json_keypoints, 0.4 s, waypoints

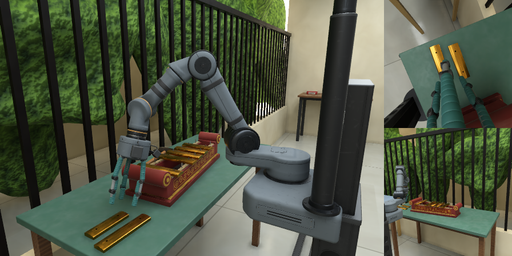R 497 323 104, 5 33 -94, 93 33 16, 65. Base. Camera -95 873 526, 50 -83 -24, -86 -51 -1
{"arm": {"points": [491.0, 283.0, 217.3, 457.2, 308.8, 97.3, 536.4, 336.8, 111.2]}, "base": [0.0, 0.0, 0.000]}

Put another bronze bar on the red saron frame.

{"arm": {"points": [481.7, 309.9, 171.1, 445.9, 332.9, 51.1, 521.3, 369.6, 65.8]}, "base": [0.0, -0.1, 0.000]}
